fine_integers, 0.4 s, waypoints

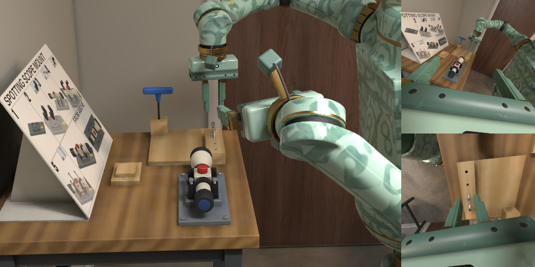R 442 -287 125, -1 1 -100, 99 13 -1, 24. L 396 285 327, 19 -96 -18, -97 -21 10, 110. Base. Camera 510 1241 666, -2 -93 -37, -100 3 -1
44236,-28747,12496,-20643,-23543,1,2442,39630,28502,32662,15435,-11344,11815,11000,0,0,0

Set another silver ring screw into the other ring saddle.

44122,-31533,8176,-20517,-23724,67,2442,39643,28516,32654,15436,-11347,11814,11000,-2,-3,-3
